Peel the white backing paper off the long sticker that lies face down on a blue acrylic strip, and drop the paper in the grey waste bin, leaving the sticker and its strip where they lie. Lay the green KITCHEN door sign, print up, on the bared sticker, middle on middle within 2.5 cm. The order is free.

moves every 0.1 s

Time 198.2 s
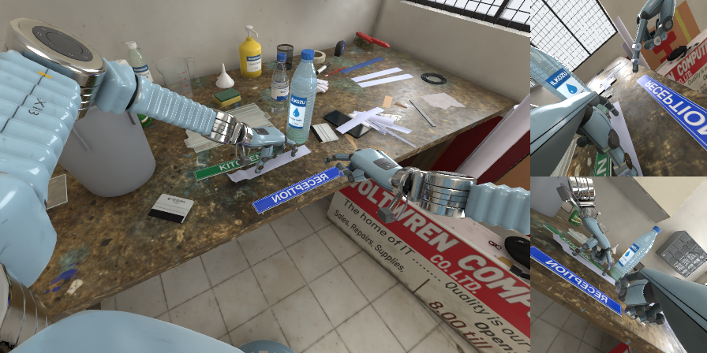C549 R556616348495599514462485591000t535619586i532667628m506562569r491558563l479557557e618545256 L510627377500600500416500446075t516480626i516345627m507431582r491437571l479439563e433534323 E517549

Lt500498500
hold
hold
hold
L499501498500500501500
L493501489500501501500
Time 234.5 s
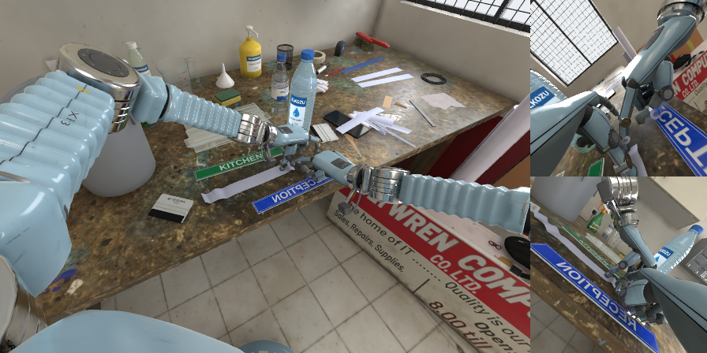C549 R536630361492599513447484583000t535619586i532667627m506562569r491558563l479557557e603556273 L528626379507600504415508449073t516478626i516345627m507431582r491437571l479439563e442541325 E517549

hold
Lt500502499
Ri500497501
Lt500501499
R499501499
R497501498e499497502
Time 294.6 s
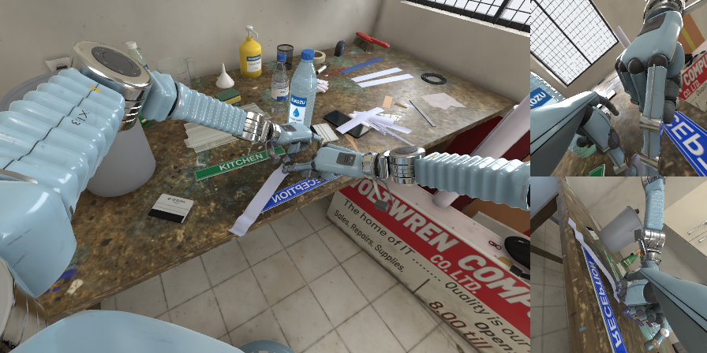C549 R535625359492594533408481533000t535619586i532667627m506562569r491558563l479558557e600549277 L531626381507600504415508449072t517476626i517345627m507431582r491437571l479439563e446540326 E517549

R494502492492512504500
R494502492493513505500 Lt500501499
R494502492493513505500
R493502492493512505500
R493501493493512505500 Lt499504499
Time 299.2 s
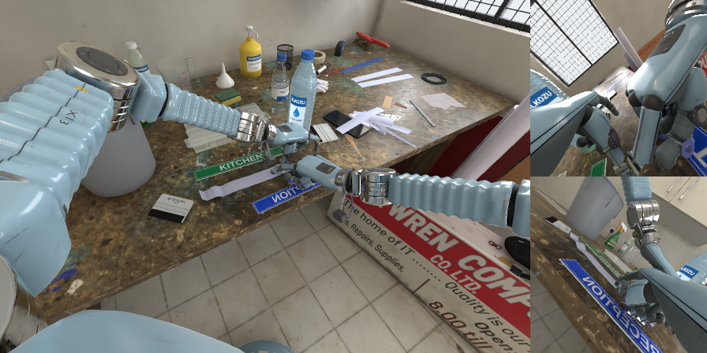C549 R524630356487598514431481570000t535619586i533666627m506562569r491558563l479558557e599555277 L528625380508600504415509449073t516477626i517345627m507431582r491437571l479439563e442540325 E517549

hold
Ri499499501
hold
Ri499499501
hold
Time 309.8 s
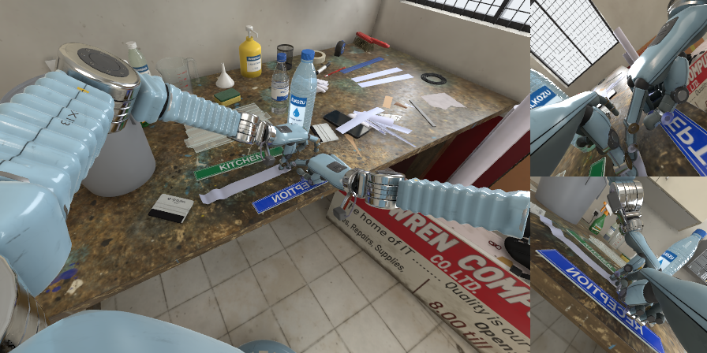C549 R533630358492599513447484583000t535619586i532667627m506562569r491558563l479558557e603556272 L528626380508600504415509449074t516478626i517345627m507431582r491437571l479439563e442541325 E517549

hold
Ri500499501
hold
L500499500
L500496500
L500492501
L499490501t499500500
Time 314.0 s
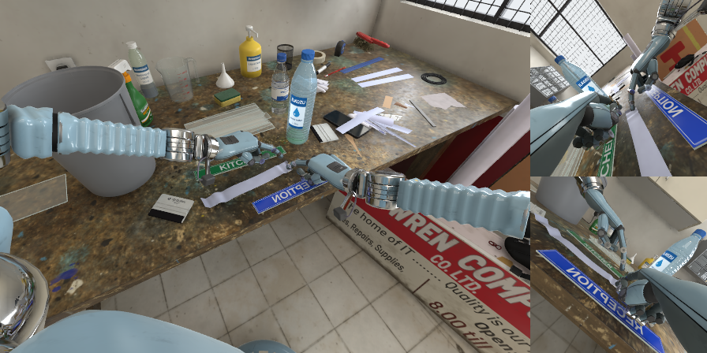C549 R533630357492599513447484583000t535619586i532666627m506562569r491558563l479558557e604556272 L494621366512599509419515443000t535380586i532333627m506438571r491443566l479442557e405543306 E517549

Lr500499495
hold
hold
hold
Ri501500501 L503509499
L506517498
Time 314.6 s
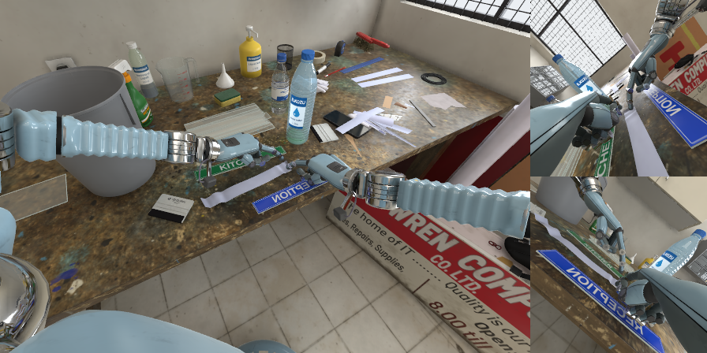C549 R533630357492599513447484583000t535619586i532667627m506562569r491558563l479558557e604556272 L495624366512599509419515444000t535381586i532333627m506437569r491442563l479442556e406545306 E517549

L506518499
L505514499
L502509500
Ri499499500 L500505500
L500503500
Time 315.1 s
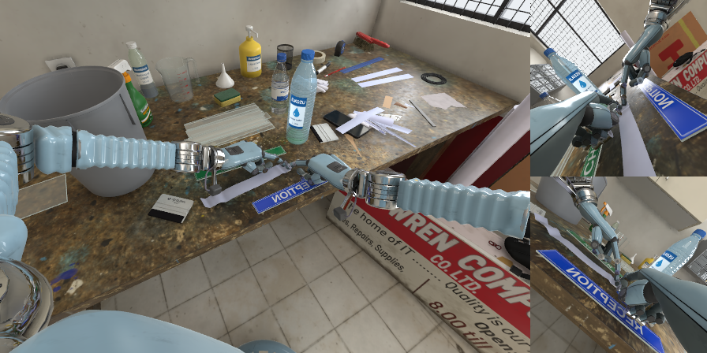C549 R533630357492599513447484583000t535619586i532667627m506562569r491558563l479558557e604556272 L497630366512599509419515443000t535381586i532333627m506437569r491442563l479442556e407552306 E517549

L501502500
hold
hold
hold
R500497500
R501494499
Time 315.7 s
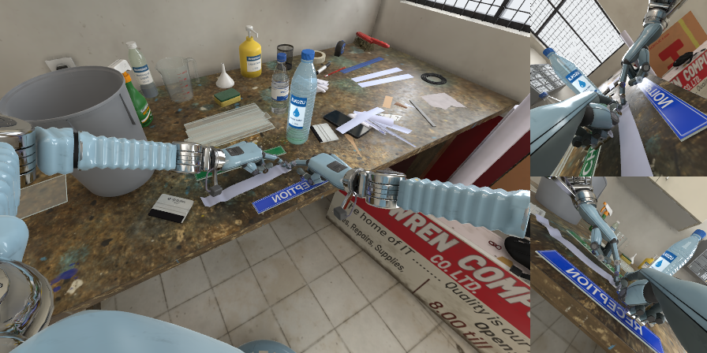C549 R533629357492599513447485583000t535619586i532666627m506562569r491558563l479558557e604556272 L497630366512599509419515444000t535381586i532333627m506437569r491442563l479442556e407552306 E517549

R502492498
R505492499
R511494500
R515497500
R512500500 L500500499
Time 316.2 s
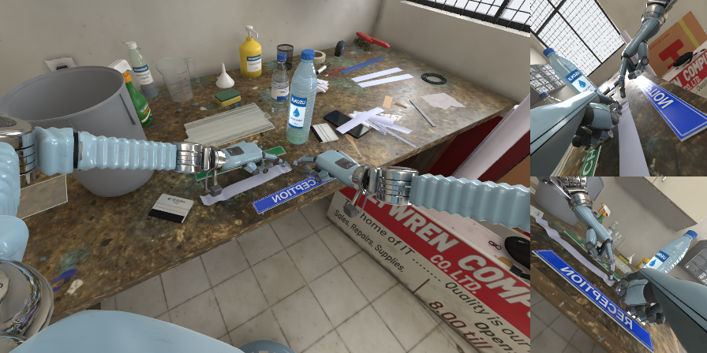C549 R537626357492599513447485583000t535619586i532666627m506562569r491558563l479558557e606552271 L497630366512599509419515444000t535381586i532333627m506437569r491442563l479442556e408552306 E517549

hold
R500500499
hold
R500500500500499500500
R502500501503495498500
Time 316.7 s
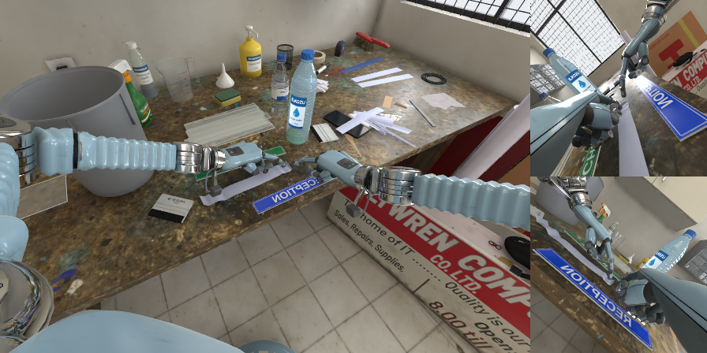C549 R539626357492599514445484582000t535619586i532666627m506562569r491558563l479558557e606552270 L497630366512599509419515444000t535381586i532333627m506437569r491442563l479442556e407552306 E517549

R504501501506490496500
R505501501507488496500
R505500502507488496500
R505500503507488495500
R504500503507488495500
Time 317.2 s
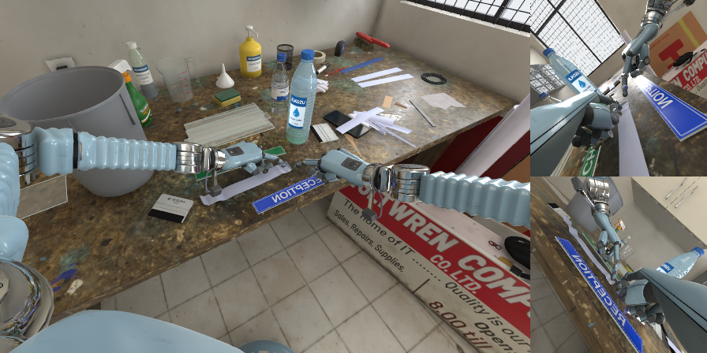C549 R541627359497597526427480565000t535619586i532666627m506562569r491558563l479558557e606552271 L497630366512599509419515443000t535381586i532333627m506437569r491442563l479442556e407552306 E517549

R503500503506488496500
R503500503506488496500
R502500504507488496500
R501500504508489495500
R501501504509490495500
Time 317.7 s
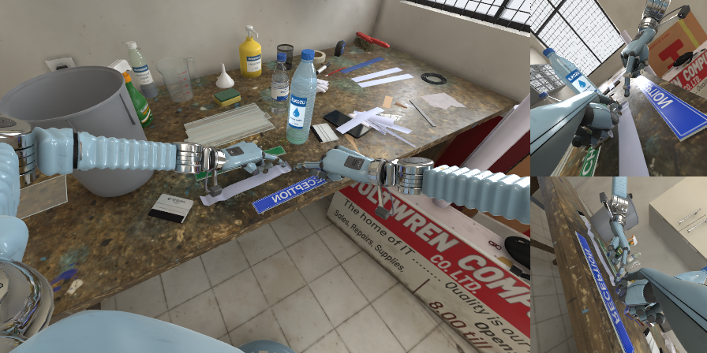C549 R542627361498593538413480545000t535619586i532666627m506562569r491558563l479558557e604553272 L497630366512599509419515443000t535381586i532333627m506437569r491442563l479442556e407552306 E517549

R500501504509490495500
R500500504508490496500
R500500504508489496500
R500500505509489495500
R500500505509490495500
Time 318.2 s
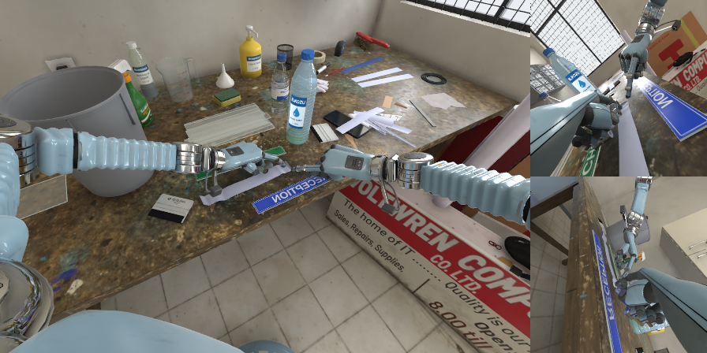C549 R543627365496585552404482522000t535619586i532666627m506562569r491558563l479558557e601556274 L497630366512599509419515443000t535381586i532333627m506437569r491442563l479442556e407552306 E517549

R499500504508490495500
R499499504507491495500
R498500504505494497500
R497502503
R498503502
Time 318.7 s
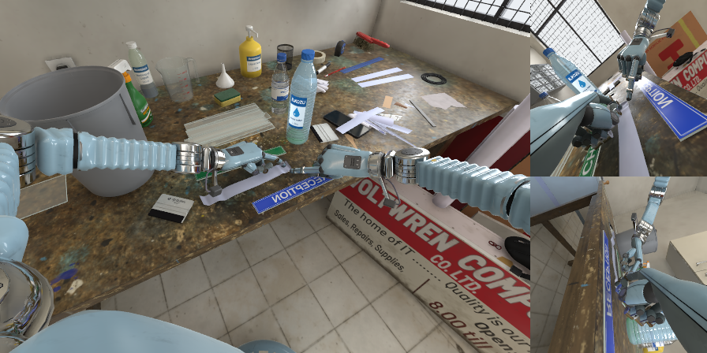C549 R541627367494580559402486510000t535619586i532666627m506562569r491558563l479558557e598558277 L497630366512599509419515444000t535381586i532333627m506437569r491442563l479442556e407552306 E517549

R498502501
R499502501
hold
hold
hold
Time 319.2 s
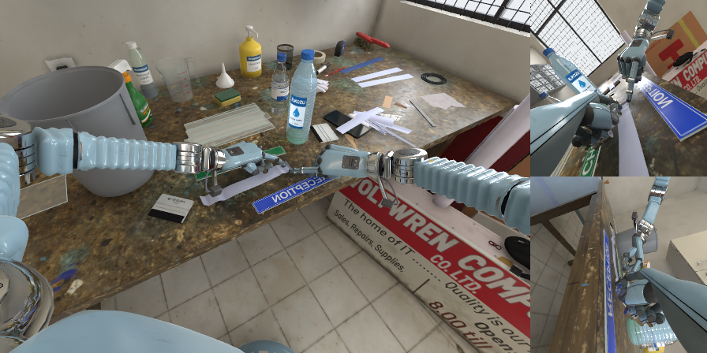C549 R541628368494581559402486510000t535619586i532666627m506562569r491558563l479558557e597559277 L497630366512599509419515444000t535381586i532333627m506437569r491442563l479442556e407552306 E517549

hold
hold
hold
R499499501
hold
R499500501
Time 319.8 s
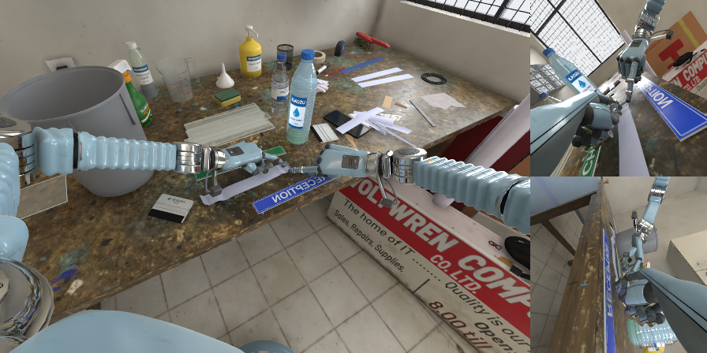C549 R541628368495581559402486510000t535619586i532666627m506562569r491558563l479558557e596559278 L497630366512599509419515444000t535381586i532333627m506437569r491442563l479442556e407552306 E517549

hold
R499500500
hold
Ri500501500
hold
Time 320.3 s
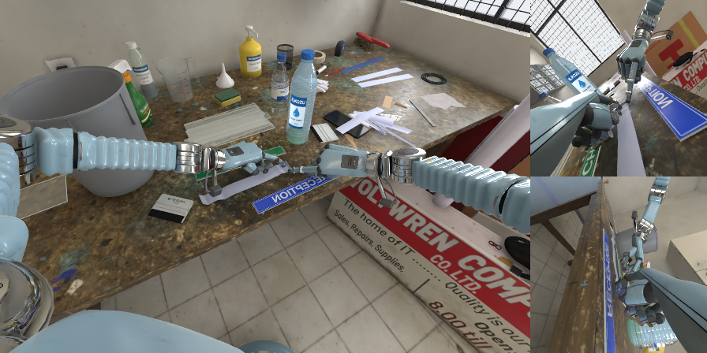C549 R540628368494581559402486510000t535619586i532667627m506562569r491558563l479558557e596559278 L497630366512599509419515443000t535381586i532333627m506437569r491442563l479442556e407552306 E517549

hold
hold
hold
Ri501499500
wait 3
R500499500
hold
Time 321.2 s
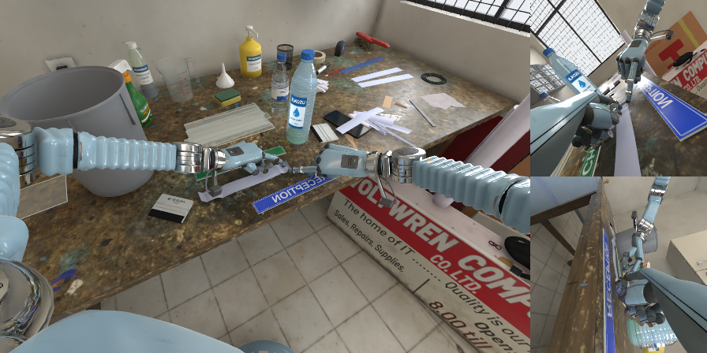C549 R540628368494581559402486510000t535619586i532667627m506562569r491558563l479558557e596559278 L497630366512599509419515444000t535381586i532333627m506437569r491442563l479442556e407552306 E517549

hold
R499499501i499500500
hold
hold
R500499500
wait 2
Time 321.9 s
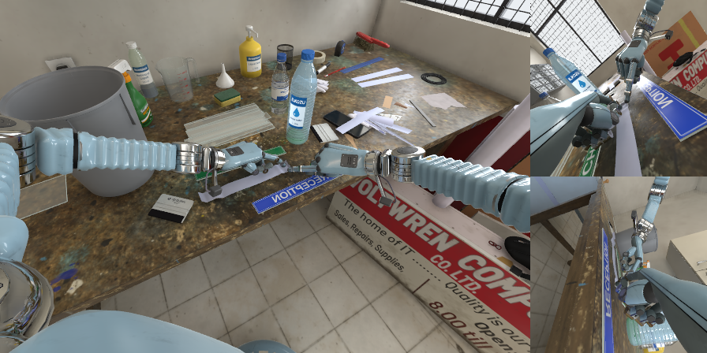C549 R540627369495581559402486510000t535619586i532667627m506562569r491558563l479558557e596559278 L497630366512599509419515444000t535381586i532333627m506437569r491442563l479442556e407552306 E517549

hold
R500499500
R500498500
R499498500
hold
R499499500
R500499500
hold
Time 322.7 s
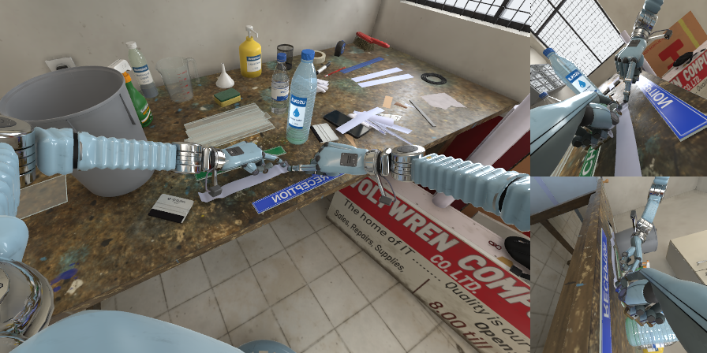C549 R540626369495581559402486510000t535619586i532667627m506562569r491558563l479558557e596558278 L497630366512599509419515444000t535381586i532333627m506437569r491442563l479442556e407552306 E517549

hold
R500499500
hold
R499498500
R499498500
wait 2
R502500497
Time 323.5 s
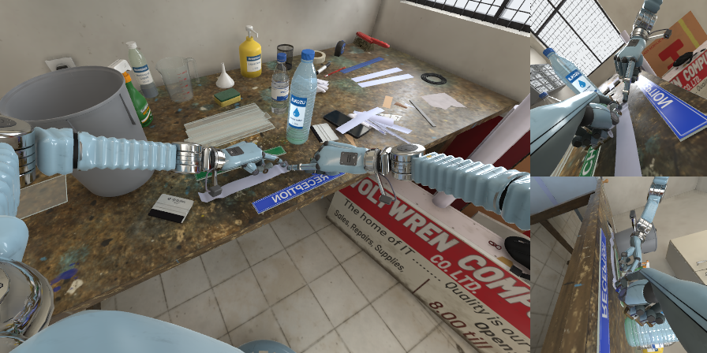C549 R540626369495581559402486510000t535619586i532667627m506562569r491558563l479558557e596558279 L497630366512599509419515444000t535381586i532333627m506437569r491442563l479442556e407552306 E517549

R504501495
R503504497
R502505499
R499503501
R498501501
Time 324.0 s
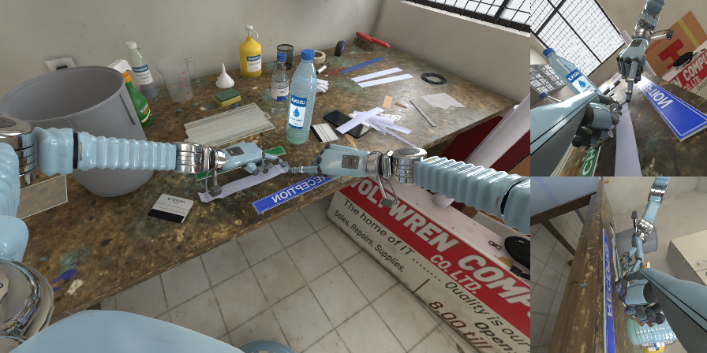C549 R541628368495581559402486510000t535619586i532667627m506562569r491558563l479558557e596559278 L497630366512599509419515444000t535381586i532333627m506437569r491442563l479442556e407552306 E517549

R499500501
hold
hold
hold
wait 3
R499500500
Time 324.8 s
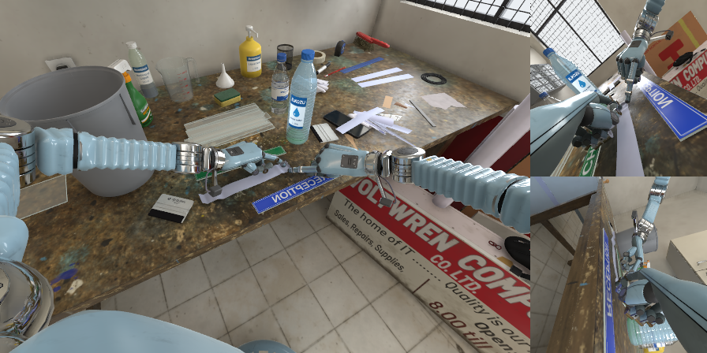C549 R540628368495581559402486510000t535619586i532667627m506562569r491558563l479558557e596559278 L497630366512599509419515443000t535381586i532333627m506437569r491442563l479442556e407552306 E517549

hold
hold
hold
hold
hold
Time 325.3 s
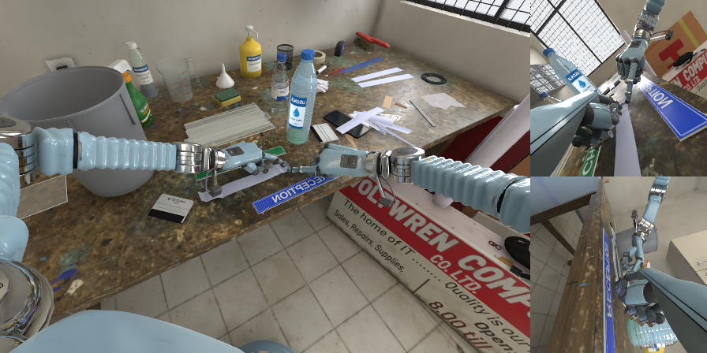C549 R540628368494581559402486510000t535619586i532667627m506562569r491558563l479558557e596559278 L497630366512599509419515443000t535381586i532333627m506437569r491442563l479442556e407552306 E517549

R500499501i501500500
hold
R499500500
R499500500
Ri499500500
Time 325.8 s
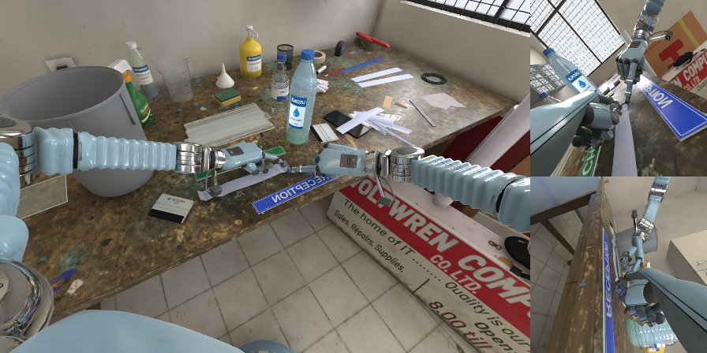C549 R540628369494581559402486510000t535619586i532667627m506562569r491558563l479558557e595559278 L497630366512599509419515443000t535381586i532333627m506437569r491442563l479442556e407552306 E517549

hold
hold
hold
hold
R499499500
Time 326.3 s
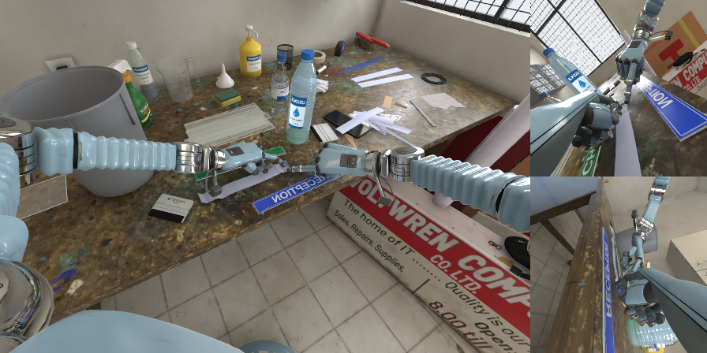C549 R540628369495581559402486510000t535619586i532666627m506562569r491558563l479558557e595559278 L497630366512599509419515443000t535381586i532333627m506437569r491442563l479442556e407552306 E517549

hold
R500499500
hold
hold
hold
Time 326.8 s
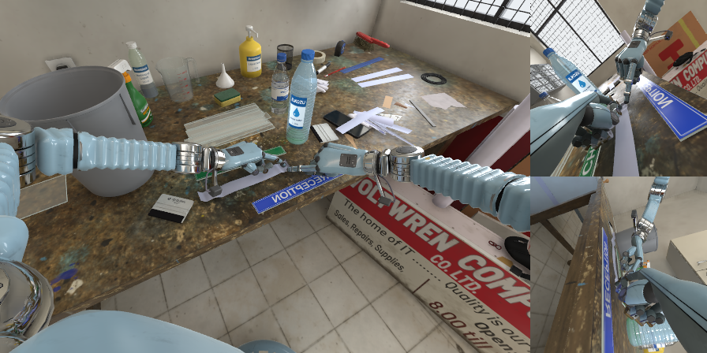C549 R540627369495581559402486510000t535619586i531666627m506562569r491558563l479558557e595559279 L497630366512599509419515444000t535381586i532333627m506437569r491442563l479442556e407552306 E517549

hold
R500499500
hold
R499499500
hold
R500499500
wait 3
R500499500
R499499500
R499499500
hold
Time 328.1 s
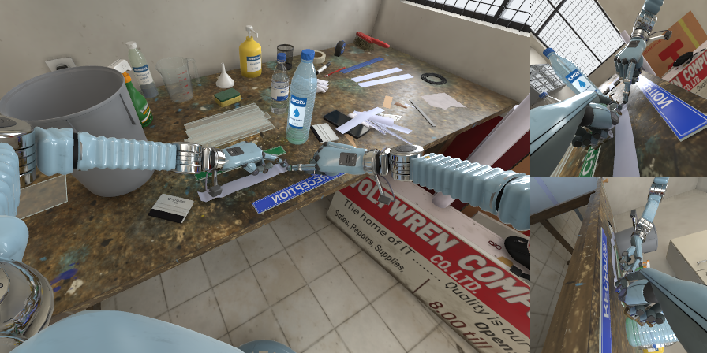C549 R539627369495581559402486510000t535619586i531666627m506562569r491558563l479558557e595559279 L497630366512599509419515444000t535381586i532333627m506437569r491442563l479442556e407552306 E517549

hold
R501500500
R501501501
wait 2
R501500499
hold
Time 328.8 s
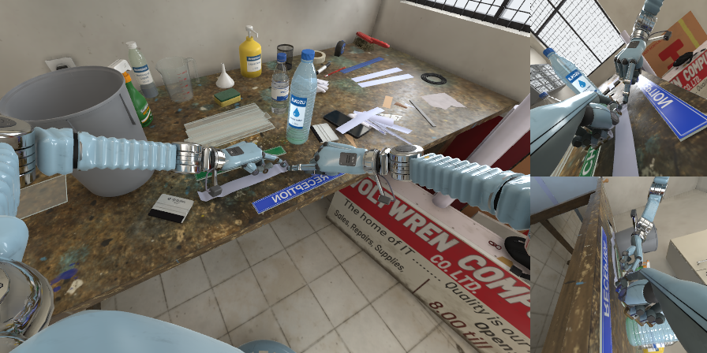C549 R540627370494581559402486510000t535619586i531666627m506562569r491558563l479558557e595559279 L497630366512599509419515443000t535381586i532333627m506437569r491442563l479442556e407552306 E517549

hold
hold
hold
hold
hold
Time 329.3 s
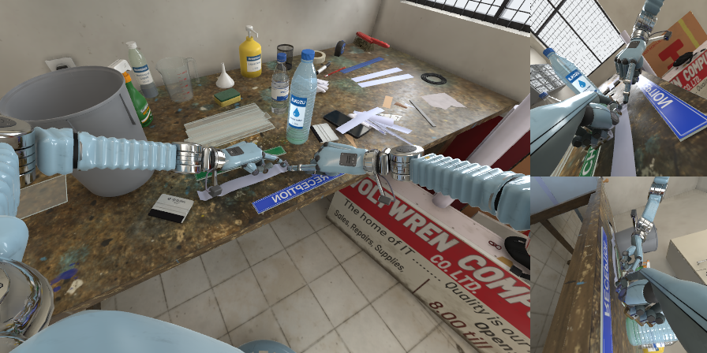C549 R540627369495581559402486510000t535619586i531667627m506562569r491558563l479558557e595559279 L497630366512599509419515444000t535381586i532333627m506437569r491442563l479442556e407552306 E517549

hold
hold
R499500499
R498500499
hold
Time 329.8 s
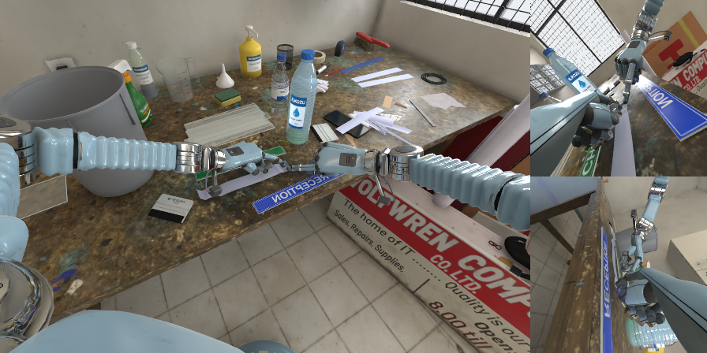C549 R539627369495581559402486510000t535619586i531666627m506562569r491558563l479558557e595559279 L497630366512599509419515444000t535381586i532333627m506437569r491442563l479442556e407552306 E517549

hold
hold
hold
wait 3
R499499499
R498499498
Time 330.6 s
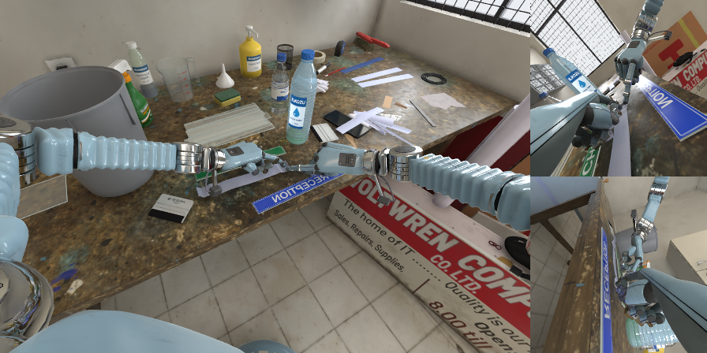C549 R539627369494581559402486510000t535619586i531666627m506562569r491558563l479558557e595559279 L497630366512599509419515443000t535381586i532333627m506437569r491442563l479442556e407552306 E517549

hold
hold
R500500500
hold
hold
R501497500
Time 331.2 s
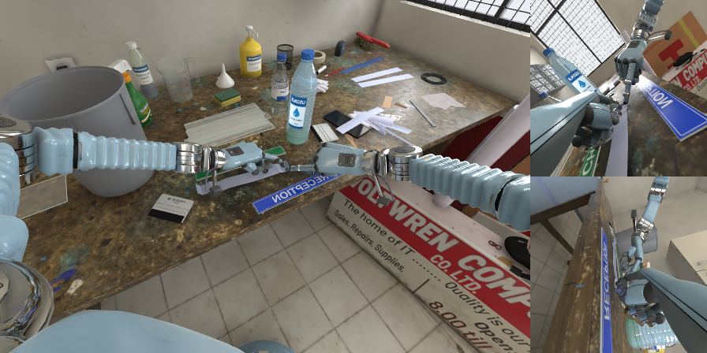C549 R539627369495581559402486510000t535619586i531666627m506562569r491558563l479558557e595559279 L497630366512599509419515443000t535381586i532333627m506437569r491442563l479442556e407552306 E517549

R504495500
R508495501
R510497501
R511500502
R510503502
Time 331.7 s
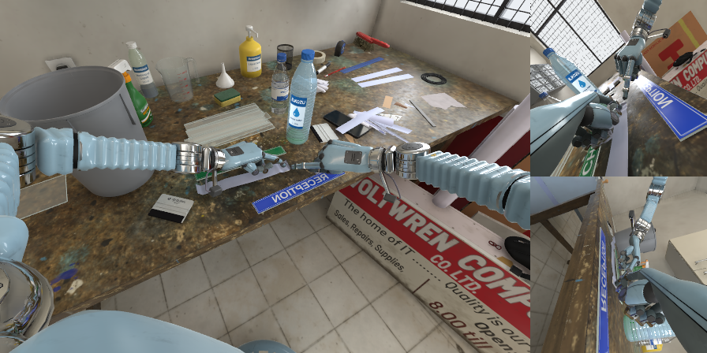C549 R542625370495581559402486510000t535619586i531667627m506562569r491558563l479558557e596558278 L497630366512599509419515444000t535381586i532333627m506437569r491442563l479442556e407552306 E517549

R505505501
R502505501
hold
hold
hold
hold
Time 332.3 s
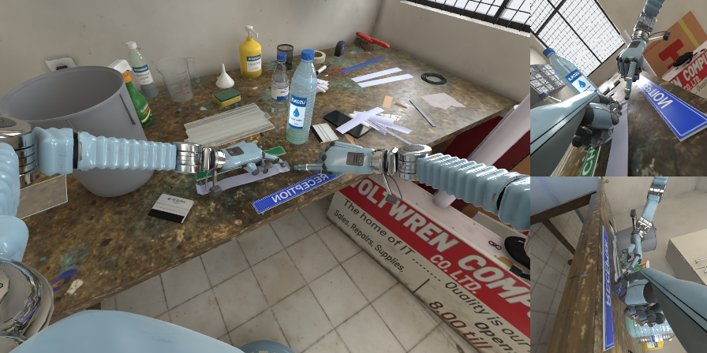C549 R544627370494581559402486510000t535619586i531666627m506562569r491558563l479558557e595560279 L497630366512599509419515444000t535381586i532333627m506437569r491442563l479442556e407552306 E517549

R496500501
R493500502
R495500501
hold
hold
hold
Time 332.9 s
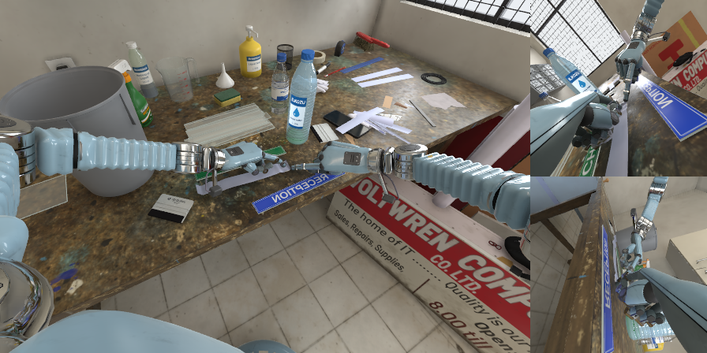C549 R543627371495581559402486510000t535619586i531667627m506562569r491558563l479558557e594560279 L497630366512599509419515444000t535381586i532333627m506437569r491442563l479442556e407552306 E517549

R497500500
R496500500
R497499500
hold
hold
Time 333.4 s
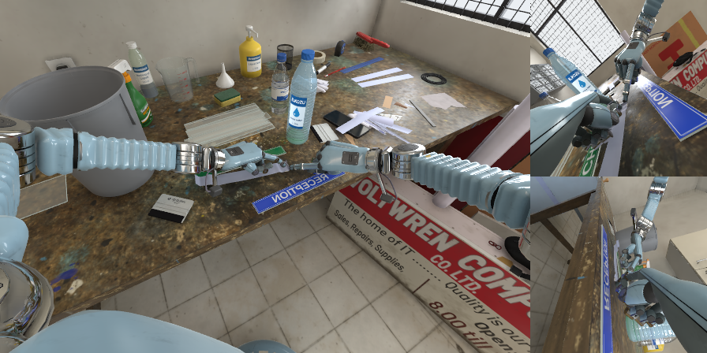C549 R541627371495581559402486510000t535619586i531666627m506562569r491558563l479558557e594560280 L497630366512599509419515443000t535381586i532333627m506437569r491442563l479442556e407552306 E517549

hold
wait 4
R498500500
R496500500
hold
hold
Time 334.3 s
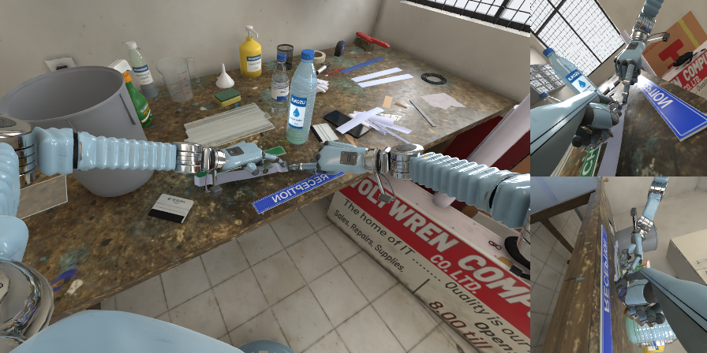C549 R540627371495581559402486510000t535619586i531666627m506562569r491558563l479558557e593560280 L497630366512599509419515443000t535381586i532333627m506437569r491442563l479442556e407552306 E517549

hold
R500498499
R499497498
R498497497
R498498497
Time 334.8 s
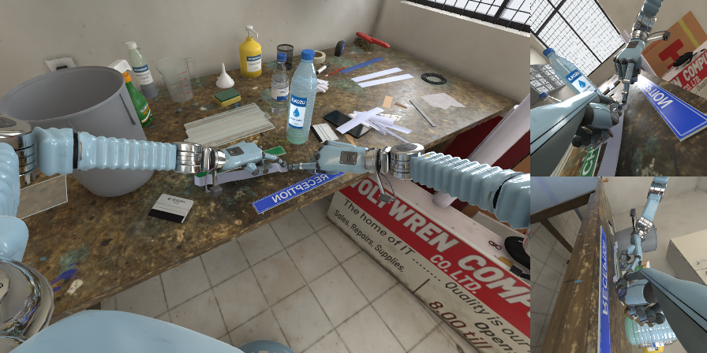C549 R540627370495581559402486510000t535619586i531666627m506562569r491558563l479558557e594559279 L497630366512599509419515444000t535381586i532333627m506437569r491442563l479442556e407552306 E517549

hold
R500499499
Ri501501500
hold
hold
R498501499i500499500
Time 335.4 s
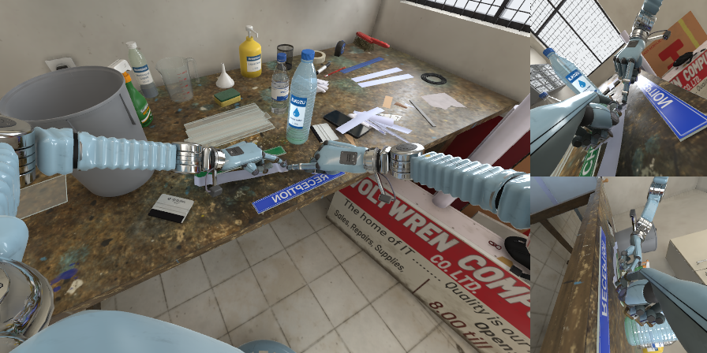C549 R540626370495581559402486510000t535619586i532667627m506562569r491558563l479558557e595559279 L497630366512599509419515444000t535381586i532333627m506437569r491442563l479442556e407552306 E517549

R496502498
R497502498
hold
hold
Ri500501500
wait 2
R499501499
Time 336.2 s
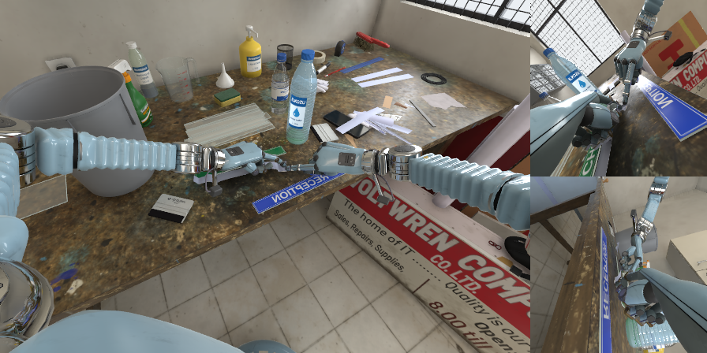C549 R539627369494581559402486510000t535619586i532667627m506562569r491558563l479558557e595559279 L497630366512599509419515443000t535381586i532333627m506437569r491442563l479442556e407552306 E517549

R498502498
hold
R499500500
R500500500
Ri501500499
hold
R501500500
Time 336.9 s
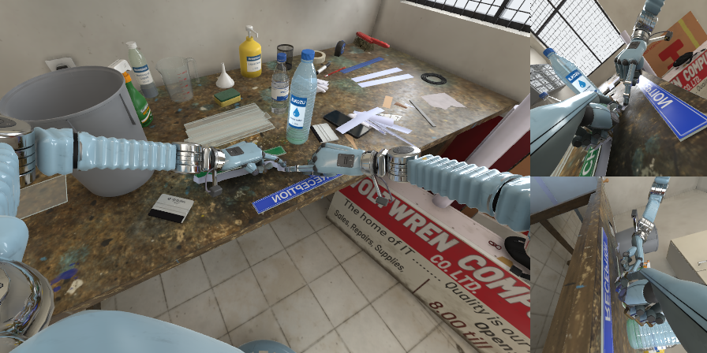C549 R538627369494581559402486510000t535619586i532667627m506562569r491558563l479558557e595559279 L497630366512599509419515444000t535381586i532333627m506437569r491442563l479442556e407552306 E517549

R503500502
R504500503 Li499501500
R504500503i500500501
R505500502
R504499502i500499501
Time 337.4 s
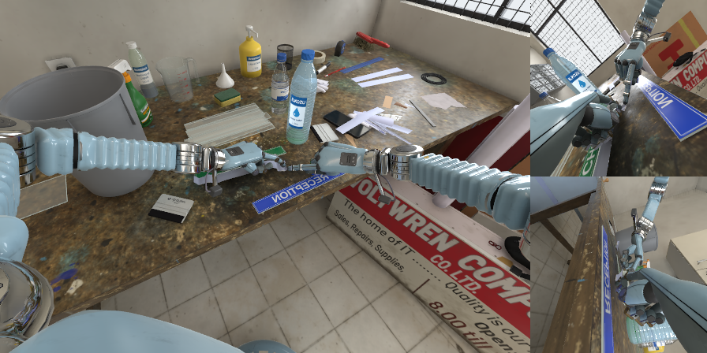C549 R540628370495581559402486510000t535619586i532667627m506562569r491558563l479558557e594560279 L497630366512599509419515443000t535381586i531334627m506437569r491442563l479442556e407552306 E517549

R503499502
Li501500500
hold
hold
R501498501
R504496502
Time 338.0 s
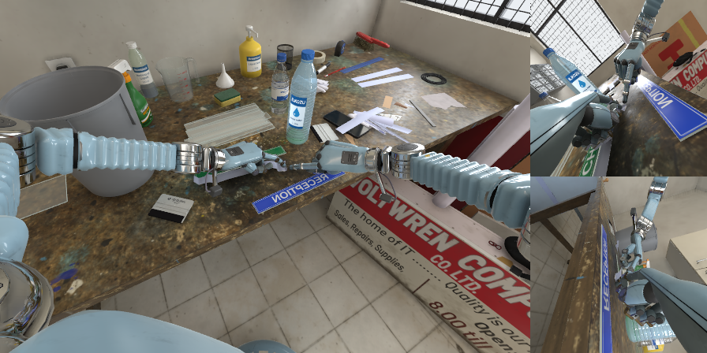C549 R541627371495581559402486510000t535619586i532666627m506562569r491558563l479558557e593560280 L497630366512599509419515444000t535381586i532334627m506437569r491442563l479442556e407552306 E517549

R509492501
R515488501
R520486501
R522487502
R514492502
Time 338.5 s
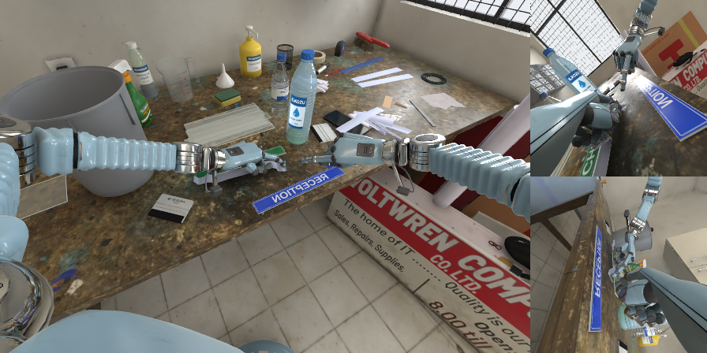C549 R550621372495581559402486510000t535619586i532666627m506562569r491558563l479558557e596556279 L497630366512599509419515444000t535381586i532334627m506437569r491442563l479442556e407552306 E517549

R505497501
hold
hold
R486504494
R473507489
